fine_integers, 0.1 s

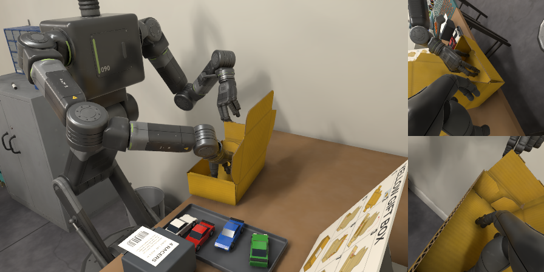R 472 32 815, 7 4 -100, -13 99 4, 96, tips 16 -13 123, 24 105 125, 6 106 125, -10 41 66, -22 40 59. L 391 245 938, 36 24 -90, -20 96 18, 55, tips 15 -12 124, 24 -82 125, 6 -82 125, -10 -40 66, -21 -39 59. Base. Camera 970 -730 1390, -54 73 -41, 82 57 -5
47241,3246,81458,-1955,30632,612,9600,1584,-1333,12263,2373,10488,12461,627,10614,12546,-1033,4062,6568,-2187,3957,5908,39128,24474,93801,-2259,27287,2982,5471,1480,-1192,12447,2378,-8155,12534,562,-8171,12522,-987,-4011,6644,-2130,-3869,5943,0,0,0

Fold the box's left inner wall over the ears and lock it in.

47069,2768,80402,-1967,30717,413,9591,1680,-1239,12264,2378,10693,12454,562,10259,12616,-1038,4053,6570,-2161,3961,5913,40686,21906,94125,-1990,29211,2475,5494,1487,-1176,12447,2378,-8127,12535,637,-8235,12522,-1072,-4016,6598,-2101,-3871,5943,-1,-2,-1
